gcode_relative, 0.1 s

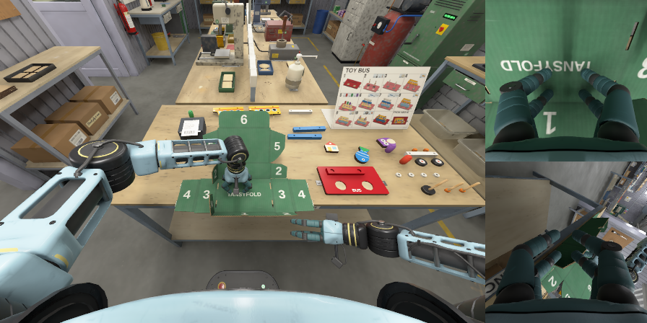R 287 -181 885, 27 83 -49, -27 56 79, 16, tips 19 -16 131, 19 16 131, -19 16 131, -19 -16 131. L 451 20 867, 0 0 -100, 0 100 0, 40, tips 19 28 131, 19 -28 131, -19 -29 131, -19 29 131. Base. Head 0 52. Camera 125 -2 1445, 62 0 -78, 0 -100 0

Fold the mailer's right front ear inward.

T2 G91 G1 X0.0 Y0.0 Z0.0 A0.0 B0.0 C0.0 S43.4
